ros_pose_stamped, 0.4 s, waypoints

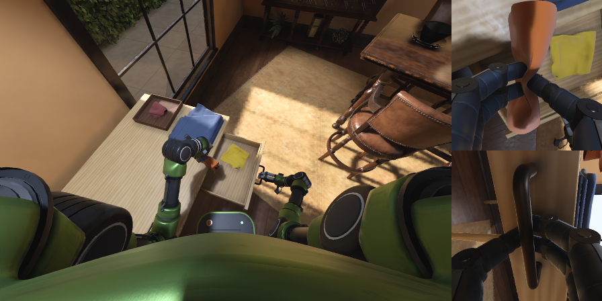R 394 -215 724, 33 91 -25, 9 24 97, 0, tips 0 -4 142, 12 1 143, -12 1 143. L 420 100 970, 18 -5 -98, 69 -71 16, 0, tips 0 8 143, 12 -8 145, -12 -7 145. Base. Head 0 62. Camera 97 0 1625, 47 0 -88, 0 -100 0
right_pose: {position: {x: 0.3937, y: -0.2147, z: 0.7237}, orientation: {x: 0.138, y: 0.779, z: 0.602, w: 0.106}}
right_gripper: {position: 0.0000}
right_thumb: {thumb_x: 0.0000, thumb_y: -0.0039, thumb_z: 0.1424}
right_index: {index_x: 0.0115, index_y: 0.0015, index_z: 0.1430}
right_middle: {middle_x: -0.0115, middle_y: 0.0015, middle_z: 0.1433}
left_pose: {position: {x: 0.4199, y: 0.0998, z: 0.9699}, orientation: {x: 0.922, y: 0.377, z: 0.074, w: 0.057}}
left_gripper: {position: 0.0000}
left_thumb: {thumb_x: 0.0000, thumb_y: 0.0085, thumb_z: 0.1434}
left_index: {index_x: 0.0115, index_y: -0.0080, index_z: 0.1452}
left_middle: {middle_x: -0.0115, middle_y: -0.0074, middle_z: 0.1453}
base: {forward: 0.0000, left: 0.0000, turn_left: 0.000}
head: {pan: -0.002, tilt: 1.082}

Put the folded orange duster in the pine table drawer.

right_pose: {position: {x: 0.3934, y: -0.2161, z: 0.7251}, orientation: {x: 0.138, y: 0.780, z: 0.601, w: 0.106}}
right_thumb: {thumb_x: 0.0000, thumb_y: 0.0115, thumb_z: 0.1336}
right_index: {index_x: 0.0115, index_y: -0.0070, index_z: 0.1380}
right_middle: {middle_x: -0.0115, middle_y: -0.0075, middle_z: 0.1381}
left_pose: {position: {x: 0.4399, y: -0.0337, z: 0.9181}, orientation: {x: 0.936, y: 0.351, z: 0.020, w: 0.030}}
left_thumb: {thumb_x: 0.0000, thumb_y: 0.0006, thumb_z: 0.1393}
left_index: {index_x: 0.0115, index_y: -0.0012, index_z: 0.1423}
left_middle: {middle_x: -0.0115, middle_y: -0.0007, middle_z: 0.1424}
base: {forward: -0.0001, left: 0.0000, turn_left: 0.000}
